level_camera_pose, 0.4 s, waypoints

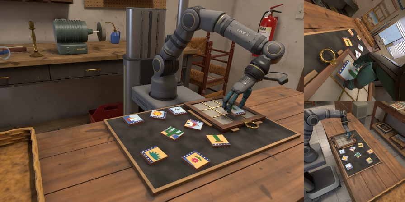R 296 313 674, -11 99 7, -86 -6 -50, 48, tips 12 9 105, 17 69 105, 3 69 105. Base. Camera 372, 2 41 91, 100 -5 0
R574578419489599507414494450048t500500500i500500500m500500500 B500500500

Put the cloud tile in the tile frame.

R574579419489599508412494452033t500511499i500493499m500497500
